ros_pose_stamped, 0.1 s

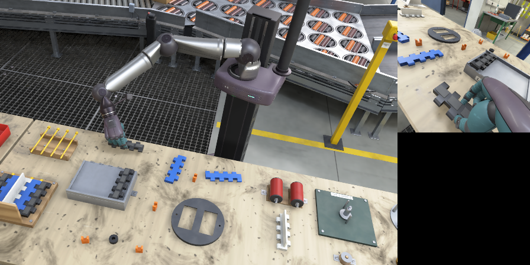R 545 -311 45, -21 27 -94, 79 62 0, 11, tips 15 28 124, 15 65 125, 6 44 66, -10 42 59, -21 40 54. Base. Camera 1429 336 1163, -68 -25 -68, -44 89 11
pose: {position: {x: 0.5453, y: -0.3106, z: 0.0449}, orientation: {x: -0.431, y: -0.886, z: -0.076, w: 0.153}}
gripper: {position: 0.0112}
thumb: {thumb_x: 0.0150, thumb_y: 0.0279, thumb_z: 0.1239}
index: {index_x: 0.0152, index_y: 0.0645, index_z: 0.1253}
middle: {middle_x: 0.0064, middle_y: 0.0436, middle_z: 0.0660}
ring: {ring_x: -0.0097, ring_y: 0.0415, ring_z: 0.0591}
little: {little_x: -0.0213, little_y: 0.0403, little_z: 0.0536}
base: {forward: 0.0000, left: 0.0000, turn_left: 0.000}

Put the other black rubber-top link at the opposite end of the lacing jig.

pose: {position: {x: 0.5717, y: -0.3149, z: 0.0777}, orientation: {x: -0.514, y: -0.842, z: -0.087, w: 0.142}}
gripper: {position: 0.0000}
thumb: {thumb_x: 0.0160, thumb_y: 0.0354, thumb_z: 0.1224}
index: {index_x: 0.0162, index_y: 0.0569, index_z: 0.1233}
middle: {middle_x: 0.0064, middle_y: 0.0447, middle_z: 0.0645}
ring: {ring_x: -0.0102, ring_y: 0.0425, ring_z: 0.0576}
little: {little_x: -0.0213, little_y: 0.0413, little_z: 0.0526}
base: {forward: -0.0001, left: -0.0002, turn_left: 0.000}
